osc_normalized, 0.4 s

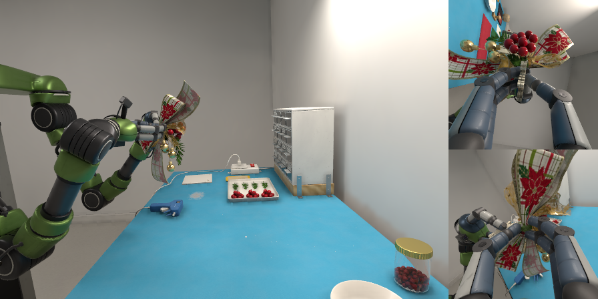R 597 -80 317, 60 80 -8, 74 -59 -31, 5, tips 0 -12 145, 12 14 148, -12 7 145. L 578 -29 316, 42 -90 -5, 10 -1 99, 1, tips 0 8 144, 12 -10 146, -12 -10 147. Camera 808 -790 364, -3 99 -17, 100 2 -6

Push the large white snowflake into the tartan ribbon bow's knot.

[0.000, 0.000, 0.000, 0.000, 0.000, 0.000, 0.76, 0.000, 0.000, 0.000, 0.000, 0.052, 0.013, 0.000, 0.077, -0.005, 0.000, 0.000, 0.000, 0.000, 0.000, 0.000, 1.00, 0.000, 0.000, 0.000, 0.000, 0.000, 0.000, 0.000, 0.000, 0.000]
